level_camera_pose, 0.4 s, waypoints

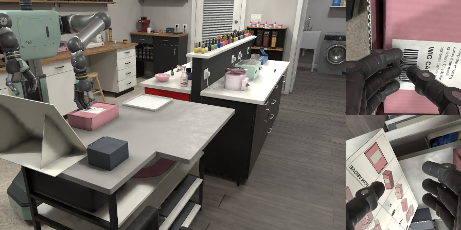R -686 379 1280, 24 95 -20, 64 0 77, 46, tips 0 -33 145, 23 31 147, 0 31 146, -23 31 147. L -450 504 1424, 7 100 -4, 91 -8 -41, 5, tips 0 13 145, 23 -10 146, 0 -10 146, -23 -10 146. Base. Camera 588, 0 36 93, 100 -1 0
R328595570524595480564500577046t500500500i500500500m500500500r500500500 L387626606507600496591492459005t500500500i500500500m500500500r500500500 B500500500

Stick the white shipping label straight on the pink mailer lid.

R329595570524595480564500577046t500499500 L387627606507600496591492459006t500500499i500499501m500499501r500499500
